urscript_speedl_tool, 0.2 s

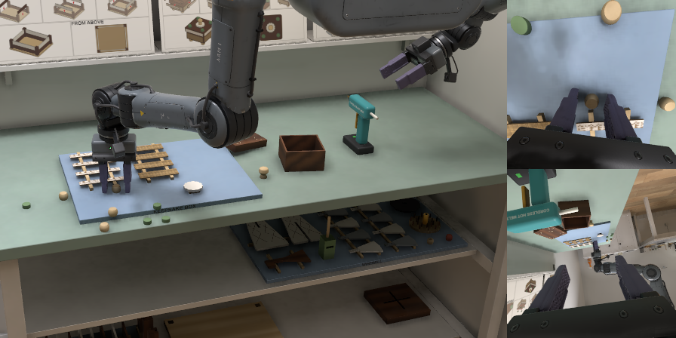R 368 621 1786, -82 49 -30, 35 0 -94, 70. L -284 824 1549, 0 100 0, -100 0 -10, 40. Base. Camera 1630, 2 44 90, 100 -4 0

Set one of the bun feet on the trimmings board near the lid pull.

speedl(in_tool([0.000, 0.000, 0.000, 0.00, 0.00, 0.00]), a=5) # right
rq_move(65) # right
speedl(in_tool([0.000, 0.000, 0.000, 0.00, -0.02, 0.00]), a=5) # left
rq_move(254) # left
set_base([0.000, 0.000, 0.00])
